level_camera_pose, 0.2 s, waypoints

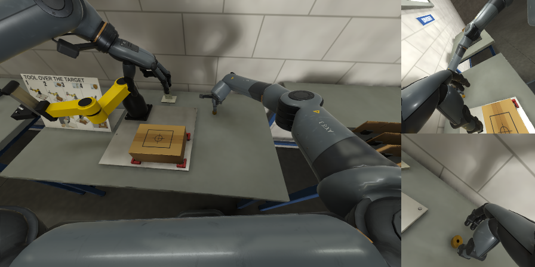R 93 592 626, 1 100 1, 16 -1 99, 46, tips 17 16 124, 26 77 125, 6 78 125, -13 40 67. L -156 261 349, -2 100 0, -97 -2 -23, 81, tips 17 2 124, 28 -95 125, 6 -96 125, -13 -40 67. Base. Head -2 55. Camera 657, 0 82 57, 100 0 0
R523648406501600501516499599046t500500500i500500500m500500500r500500500 L461565337498600500403498477081t500500500i500500500m500500500r500500500 B500500500 E500500

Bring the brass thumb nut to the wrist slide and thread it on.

R523656405501600501516499599030t500507500i499490500m500491500 L461566337498600499403498477082i500499500 E501500
